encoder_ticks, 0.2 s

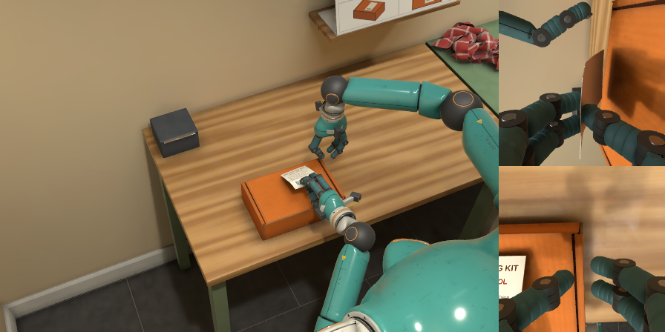R joints 99 41 -85 64 99 -81 139, 587 -137 131, 0 1 -100, -11 -99 -1, 14, tips 0 -16 145, 12 16 147, -12 15 147. L joints 26 -4 -40 107 -49 -64 45, 518 -29 140, 98 -3 -21, -21 3 -98, 0, tips 0 6 144, 12 -6 145, -12 -4 146. Torso joints 473. Base. Camera -256 555 1364, 57 -30 -77, -49 -87 -2
3169,2509,1082,2775,3175,1125,3633,14,0,-16,145,12,16,147,-12,15,147,2342,1997,1594,3270,1494,1322,2561,0,0,6,144,12,-6,145,-12,-4,146,473,0,0,2048

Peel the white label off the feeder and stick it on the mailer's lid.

3177,2417,1089,2695,3167,1120,3653,14,0,-16,145,12,15,146,-12,15,147,2323,2000,1589,3255,1489,1336,2581,0,0,-14,132,12,10,137,-12,13,137,473,0,0,2048
